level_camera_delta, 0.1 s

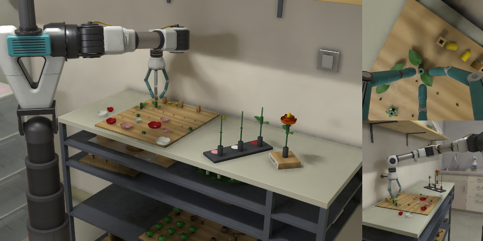R -109 862 2351, 0 100 0, 85 0 -53, 26, tips 0 -20 199, 17 10 200, -17 10 199. Base. Camera 927, 0 39 92, 100 -1 0

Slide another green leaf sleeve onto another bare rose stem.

R496501505501500500499t500500500i500500500m500500500 B500500500
